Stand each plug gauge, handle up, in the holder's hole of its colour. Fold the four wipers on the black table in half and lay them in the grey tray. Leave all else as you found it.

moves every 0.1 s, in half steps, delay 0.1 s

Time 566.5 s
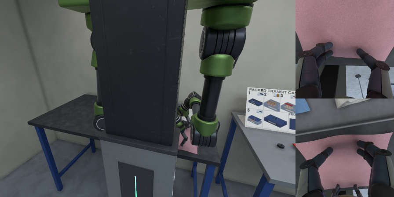C522 R562640462501600500594499466059t500461645i512538647m488538647e561593372 L543640416499600500594501466059t500539645i512463647m488463647e443592403

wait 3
L499500498
hold
hold
Rt500505500i500495500m500495500 L499500498t500495500i500505500m500505500
hold
Rt500505500i500495500m500495500 Lt500495500
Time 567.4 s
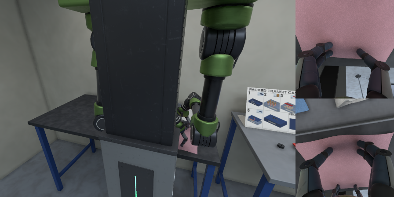C522 R563641462501600500594499466058t500462645i512537647m488537647e561593372 L543641416499600500594501466058t500538645i512463647m488463647e443592403

Rt500505500i500495500m500495500 Lt500495500i500505500m500505500
Rt500505500i500495500m500495500 Lt500495500i500505500m500505500
Rt500505500i500495500m500495500 Lt500495500i500505500
Rt500505500i500495500m500494500 Lt500495500i500505500m500505500
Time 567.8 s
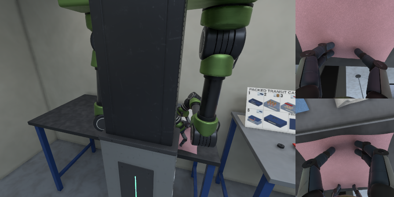C522 R562641462501600500594499466046t500468645i512531647m488531647e561593372 L543641416499600500594501466048t500532646i512468647m488467647e443592403

Rt500505500i500495500m500494500 Lt500495500i500505500m500505500
Rt500505500i500495500m500494500 Lt500495500i500505500m500505500
Rt500505500i500495500m500494500 Lt500495500i500505500m500505500
Rt500505500i500495500m500494500 Lt500495500i500505500m500506500
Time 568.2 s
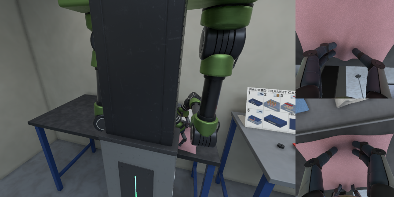C522 R562641462501600500594499466034t500474645i512525647m488525647e561593372 L543641416499600500594501466039t500527646i512472647m488470647e443592403

Rt500505500i500495500m500494500 Lt500495500i500506500
Rt500505500i500495500m500494500 Lt500495500i500506500m500506500
Rt500505500i500495500m500494500 L501502498t500494500i500506500m500506500
Rt500505500i500495500m500494500 Lt500494500i500506500m500506500
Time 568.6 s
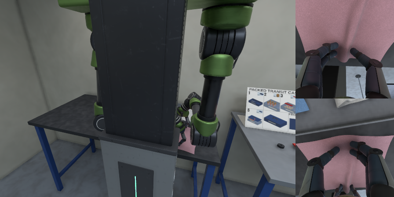C522 R562641462501600500594499466023t500479645i512520647m488518647e561593372 L543641416499600500594501466029t500521646i512477647m488474647e443592403

Rt500505500i500495500m500494500 Lt500494499i500507499m500506499
Rt500505500i500495500m500494500 Lt500494500i500502499m500506500
Rt500505500i500495500m500494500 Lt500495500i500502499m500506500
Rt500505500i500494500m500494500 Lt500495500m500506500
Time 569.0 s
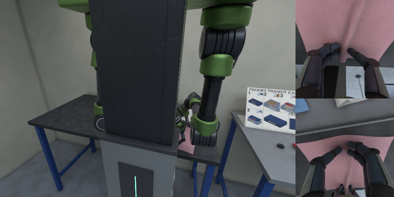C522 R562641462501600500594499466011t500485646i512514647m488512647e561593372 L543641416499600500594501466019t500515645i512478647m488480647e444592403

Rt500505500i500494500m500494500 L499502498t500495500m500502500
Rt500505500i500494500m500493499 Lt500495500m500502499
Rt500505500i500494500m500493499 Lt500495500
Rt500505500i500494500m500494499 Lt500494500
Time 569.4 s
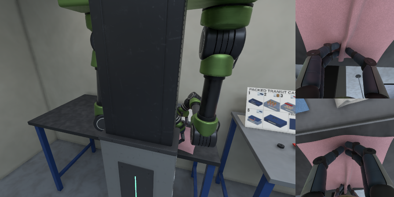C522 R562641462501600500594498466000t500491646i512508647m488506648e561593372 L543641416499600500594501466013t500509646i512479647m488480648e444592403

Rt500505500i500494500 Lt500494500
Rt500506499i500494499 Lt500494500
Rt500504498i500496498m500495498 Lt500496498i500504499m500504499
Rt500508496i500493496m500492497 Lt500494496i500507498m500507498
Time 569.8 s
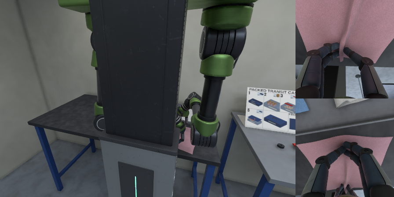C522 R563641462501600500594499466000t500494646i512504648m488503648e561593372 L544641416500600500594500466007t500504646i512479647m488481647e444592403

Rt500508496i500492496 Lt500494496i500508498m500507498
Ri500493497 Li500506499
hold
hold
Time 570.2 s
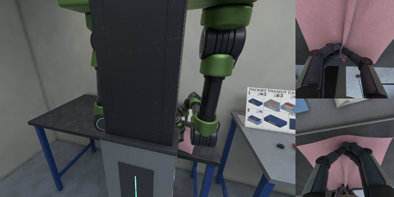C522 R563641462501600500594499466000t500495646i512502647m488502647e561593372 L543641416499600500594501466000t500501644i512485646m488485646e443592403

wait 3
R500502500
hold
hold
R499496496t500507497i500495498
R498490494t500497499i500504500m500504499
R498488494t500480501i500521501m500520501
R498486494t500469500i500534500m500533500
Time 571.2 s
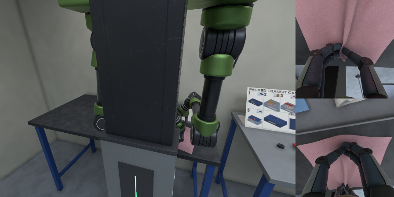C522 R563640462501600500594499466000t500494645i512504647m488503647e561593372 L543641416499600500594501466000t500501644i512485646m488485646e443592403

R499490496t500473500i500530500m500528500
R499492498t500481499i500521499m500521499
Rm500511499
hold
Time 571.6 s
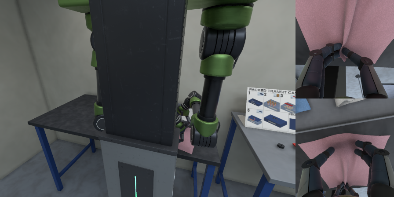C522 R562638461501600500594499466053t500464646i512535647m488533647e561593372 L543641416499600500594501466000t500501644i512485646m488485646e443592403

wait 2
R498500499
R498502499
R499504498
R499504498
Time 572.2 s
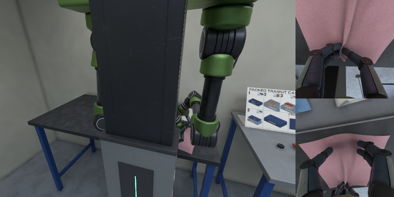C522 R562639461501600500594499466060t500461645i512538647m488538647e561593372 L543641416499600500594501466000t500501644i512485646m488485646e443592403

R499504498
R499504498
hold
R499502498
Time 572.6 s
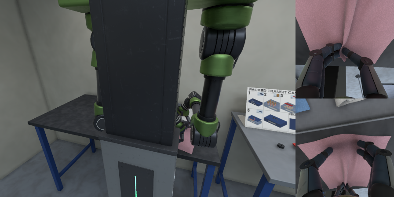C522 R562640461501600500594499466060t500461645i512538647m488538647e561593372 L543641416499600500594501466000t500501644i512485646m488485646e443592403

hold
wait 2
R499502498498500501500
R499502498494500502500
R499504498494500502500
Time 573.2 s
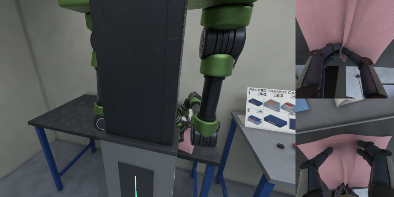C522 R562640461501600499594499466060t500461645i512538647m488538647e561593372 L543641416499600500594501466000t500501644i512485646m488485646e444592403

R498504501494500502500
hold
R498502501
hold
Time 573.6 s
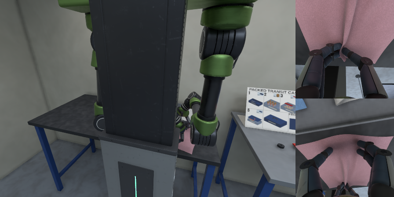C522 R562641462500600496594498466060t500461645i512538647m488538647e562593374 L543641416499600500594501466000t500501644i512485646m488485646e443592403

R499500498
hold
Rt500499500
hold
Rt500504500i500496500m500496500
Rt500505500i500495500m500495500
Rm500495500
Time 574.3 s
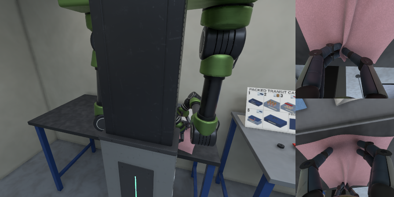C522 R562641462500600496594498466058t500462645i512537647m488536647e561593374 L543641416499600500594501466000t500501644i512485646m488485646e444592403

Rt500505500i500495500m500495500
Rt500505500i500495500m500494500
Rt500505500i500495500
Rt500505500i500495500m500494500
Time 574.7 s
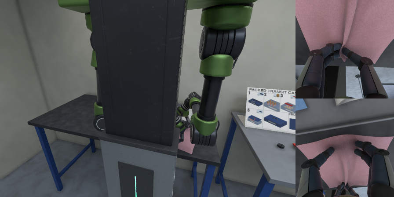C522 R562641462500600496594499466049t500466646i512532647m488530647e562593374 L543641416499600500594501466000t500501644i512485646m488485646e443592403

Rt500505500i500495500m500494500
Rt500505500i500495500m500494500
Rt500505500i500495500m500494500
Rt500505500i500495500m500494500
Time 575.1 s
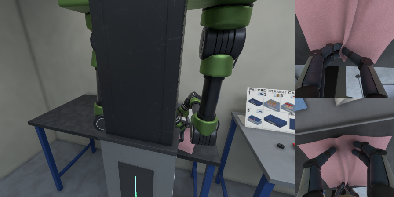C522 R562641462500600496594499466039t500469646i512527647m488524647e562593374 L543641416499600500594501466000t500501644i512485646m488485646e443592403

Rt500505500i500495500m500494500
Rt500506500i500494500m500494500
Rt500506500i500494500m500494500
Rt500506500i500494500m500494500
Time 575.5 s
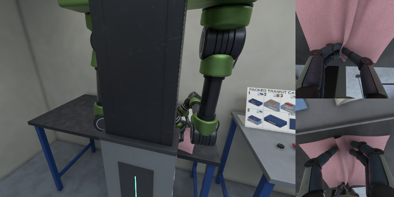C522 R562641462500600496594499466030t500472646i512522647m488517647e562593374 L543641416499600500594501466000t500501644i512485646m488485646e443592403

Rt500506500i500494500m500494500
Rt500501499i500494499m500494499
Ri500494499m500494499
Ri500494500m500494500
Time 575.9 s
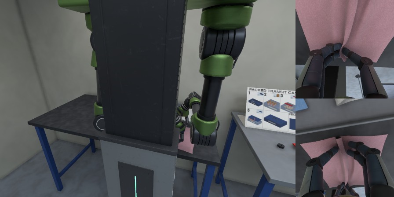C522 R562641462500600496594499466021t500475646i512515647m488511647e562593374 L543641416499600500594501466000t500501644i512485646m488485646e443592403

Rm500495500
Ri500495500m500495500
Ri500494500m500494500
Ri500494500m500495500
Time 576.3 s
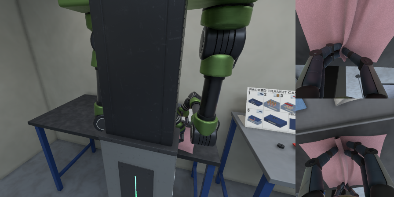C522 R563641461500600496594498466017t500474645i512512647m488505647e562593374 L544641416499600500594501466000t500501644i512485646m488485646e444592403

Rt500501500i500498499m500499499
Rt500505499i500495498m500497498
Rt500508499i500493497m500496498
R498502499t500507498
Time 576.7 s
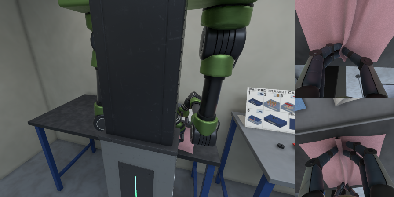C522 R563641461500600496594498466012t500476645i512510647m488501646e562593374 L544641416499600500594501466000t500501644i512485646m488485646e444592403

Ri500494498
Rt500503499i500496499m500498499
hold
hold
Rt500502500m500498500
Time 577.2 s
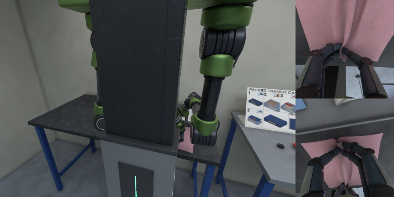C522 R562641461500600496594498466002t500482644i512504645m488498645e562593374 L543641416499600500594501466000t500501644i512485646m488485646e444592403

L499498498t500499499i500501499m500503499
Ri500498500 L499494498t500508501i500498500m500499500
Ri500497499m500497499 L499492498t500518502i500495501m500495501
Rt500503499 L499492498t500521502i500494501m500493501
L501494498i500495501
Lt500508500
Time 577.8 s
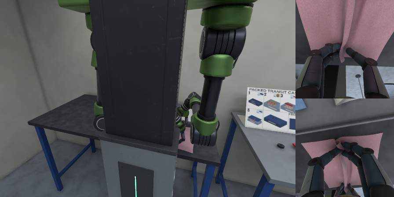C522 R562641461500600496594498466000t500483644i512502645m488497645e561593374 L544640416499600500594501466016t500515646i512481646m488482646e444592403

Rt500502500 L501498498
L501500498
L501502498
Ri500499500 L501504498
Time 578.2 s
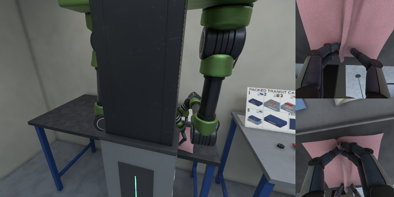C522 R562641461500600496594498466000t500483644i512501644m488497645e561593374 L544640416499600500594501466027t500523646i512479647m488478647e444592403

Rt500503499 L501504498
L501506498
Ri500499500
L499504498
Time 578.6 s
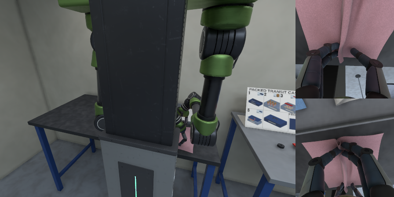C522 R562641461500600496594498466000t500484644i512501645m488497645e562593374 L544641416499600500594501466027t500523646i512479647m488478647e444592403

hold
hold
L498500499502500506500t500495500i500505500m500505500
L499500498503500510500
L499500498505500509500i500505500m500505500
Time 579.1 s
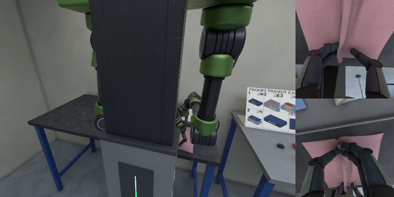C522 R562641461500600496594498466000t500484644i512501645m488497645e562593374 L544641416498600500594502466024t500522646i512480647m488480647e445592403

Lt500494500i500505500m500505500
Li500505500m500505500
Lt500494500i500505500m500505500
Lt500494500i500505500m500505500
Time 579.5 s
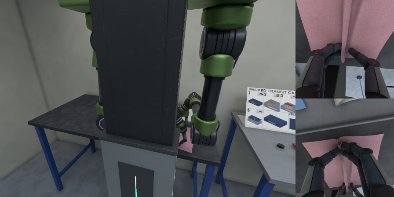C522 R563641461500600496594498466000t500484644i512501645m488497645e562593374 L545641415495600502594505466015t500517646i512486647m488486647e447592404

Lt500493499i500505500m500505500
Lt500493499i500505500m500506500
Lt500493499i500506500m500506500
Lt500494500i500506500m500506500
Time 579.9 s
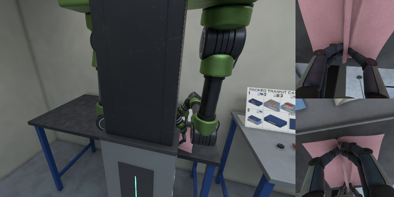C522 R562641461500600496594498466000t500484644i512501645m488497645e562593374 L545641416495600502594505466003t500511646i512491647m488491647e447592404

Lt500494500i500506500m500506500
Lt500499499i500507499m500507499
Lt500495498i500504498m500505498
Lt500490496i500507496m500508496
R499498498 Lt500488496i500507496m500508496
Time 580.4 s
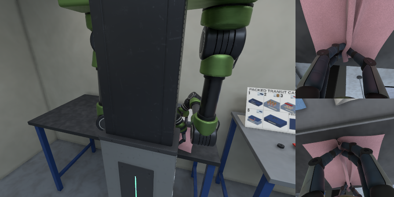C522 R562641461500600496594498466000t500484644i512501645m488497645e562593374 L544641416495600502594505466000t500511647i512495648m488494648e446592404

R499496498 L498500499t500489496i500507497
R499492498500498500500 L498494499500498500500
R499484498501498502500 L498488501
R499478498502496501500 L500480500499496498500
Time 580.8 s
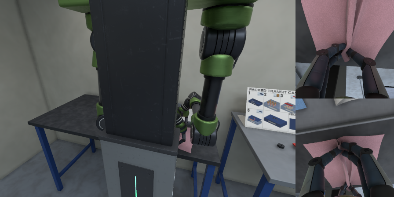C522 R563641461500600496594498466000t500484644i512501645m488497645e561593374 L544640416495600502594506467000t500510646i512495647m488494648e446592403

R499474498502496501500 L499474498499496498500
R499470496502496501500 L499468498499496498500
R499464496505496503500 L499464498499496498500
R499458496505496503500 L499458498499496496500
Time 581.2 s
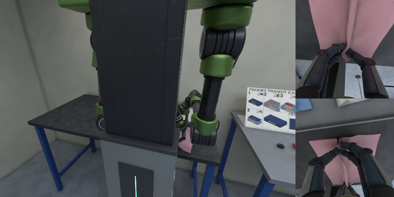C522 R563637461499600497595500469000t500484644i512500645m488497645e562593374 L544636416496600501595504469000t500509646i512495647m488495647e446592403

R499452498505496503500 L499452498499496496500
R499448498505496503500 L499448498
R499444498505498503500 L499446498501498498500
R501446496505500503500 L499446498501498498500
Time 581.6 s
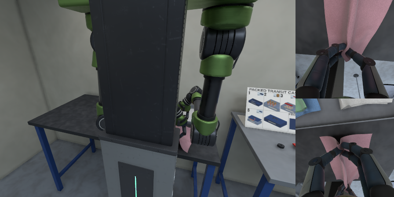C522 R563629461497600500596503471000t500484644i512500645m488497645e562593374 L544628416498600501596502471000t500509646i512495647m488495647e447592404

R501446498505500503500 L499446498
R504446499505500503500 L502446499501500498500
R505446503505500503500 L502446501501500498500
R506446505505500503500 L506446505503500497500
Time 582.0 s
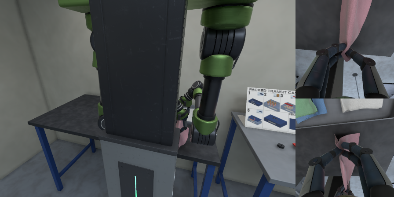C522 R563619461496600503596505471000t500484644i512500645m488497645e562593375 L545619416499600501596501472000t500509646i512495647m488495647e449592404

R509448508507500502500 L507448510503500495500
R512448511507500504500 L510450512503500495500
R512454511507500504500 L510454514
R512458513 L510458514503500497500
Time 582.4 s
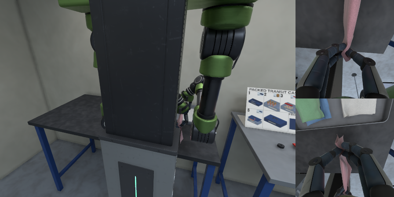C522 R565610463494600507596508472000t500484644i512500645m488497645e563592379 L546610418502600503596499472000t500509646i512495647m488495647e453593405

R510466512505500503500 L510466512
R509472508 L507472508503500497500
R506478507504500501500 L506478507
R505484503 L503484503
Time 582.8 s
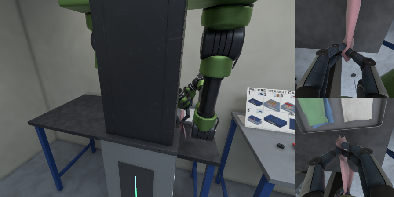C522 R567603465492599511595511472000t500484644i512500645m488497645e564592383 L548603420504600504596498472000t500509646i512495647m488495647e458593406

R502490501 L502490501
hold
hold
hold
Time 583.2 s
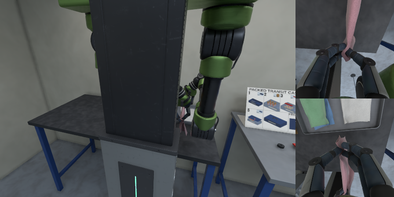C522 R568601466492599512595511472000t500484644i512500645m488497645e565592384 L549601421504600505596497472000t500509646i512495647m488495647e459592406

hold
hold
hold
hold
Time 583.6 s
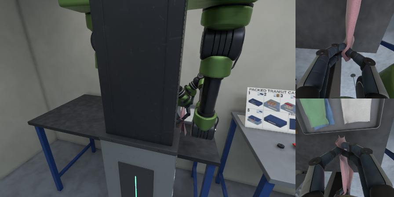C522 R568601466492599512595511472000t500484644i512500645m488497645e565592384 L549601421504600505596497472000t500509646i512495647m488495647e459592406

hold
hold
hold
hold
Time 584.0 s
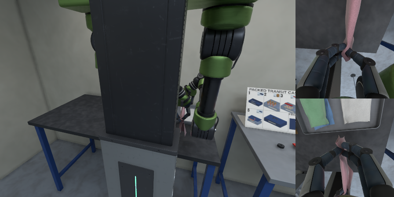C522 R568601466492599512595511472000t500484644i512500645m488497645e565592384 L549601421504600505596497472000t500509646i512495647m488495647e459592406

hold
hold
hold
hold
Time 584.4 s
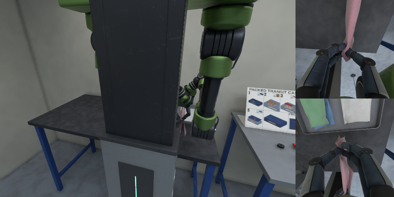C522 R568601466492599512595511472000t500484644i512500645m488497645e565592384 L549601421504600505596497472000t500509646i512495647m488495647e459592406

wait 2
R504498505 L504498505
R508498514502500501500 L508498514501500498500
R518498524 L518498524
R524498532504500501500 L524498532503500497500
R533496542 L531496543
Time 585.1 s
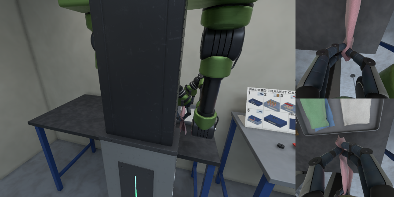C522 R569601468491599513595512472000t500484644i512500645m488497645e566592386 L550601423505600505596497472000t500509646i512495647m488495647e461592407

R541496553506498500500 L539496553503500497500
R547496561506498500500 L546496564503500497500
R554496570506500500500 L553496572505500496500
R557496575506500500500 L556496575505502496500
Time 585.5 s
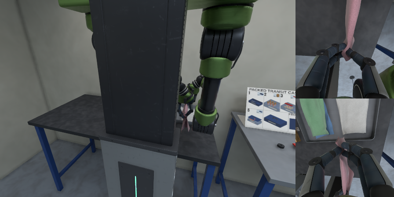C522 R576601477491598515595513473000t500484644i512500645m488497645e570590394 L557600432506600507596496472000t500509646i512495647m488495647e468592410

R558496577508500500500 L556496577505500496500
R558496577508500500500 L554496578505500496500
R556496577506500500500 L554496578505500496500
R556496577506500500500 L554498578505500496500
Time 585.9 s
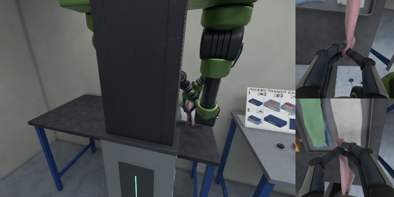C522 R587601491490598519595515474000t500484644i512500645m488497645e576586405 L568600446508599509596495471000t500509646i512495647m488495647e478589416

R556498577506500498500 L554500578505500496500
R556500577506500498500 L554502578
R554502578506500498500 L554502578503500497500
R554502578 L554504578505500496500
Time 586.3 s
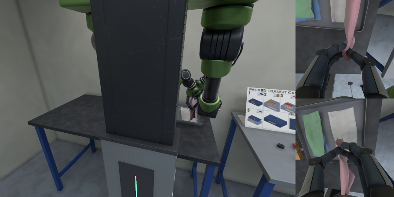C522 R597601506490597522595515475000t500484644i512500645m488497645e583580417 L578600461509599511596494471000t500509646i512495647m488495647e488585423

R551506575505500496500 L553506574
R546510566 L547512567504500499500
R537518556503502497500 L538516558
R527524542503502497500 L527524542
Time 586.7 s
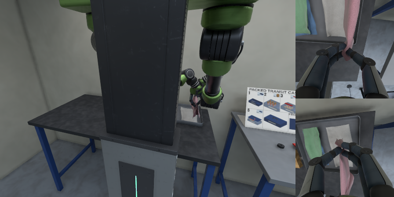C522 R607602520491597524596515475000t500484644i512500645m488497645e590571427 L588602475510599513595494471000t500509646i512495647m488495647e497579430

R520528532 L520528532
R513526521501500496500 L513526521
R508520514 L506522515
hold
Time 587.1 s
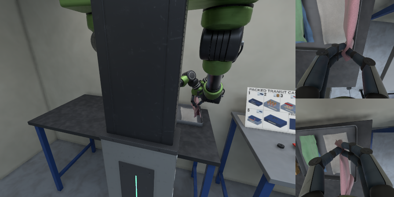C522 R612607526492597525596514474000t500484644i512500645m488497645e592566432 L593607481510599514596495471000t500509646i512495647m488495647e500576434

hold
R498498499
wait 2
L499498498
hold
